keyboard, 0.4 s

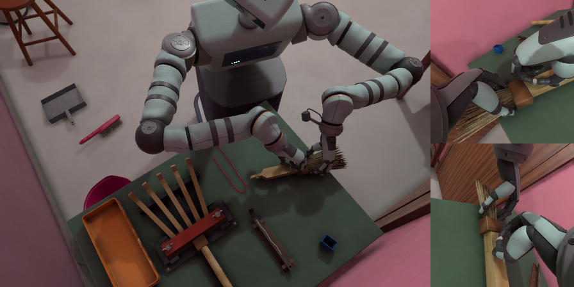R 184 918 356, 6 98 -20, 89 -14 -43, 1, tips 14 27 90, 16 44 92, 6 37 62. L 243 927 372, -42 90 -11, -35 -5 94, 40, tips 8 -11 106, 23 -61 106, 3 -67 106. Base. Camera 947, -5 90 43, 100 5 0

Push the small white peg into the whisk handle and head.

R> d1 f1 s1 i8 j1 x1 thumb 0 5 -3 index 1 -6 -3 middle 0 0 -3 L> x15
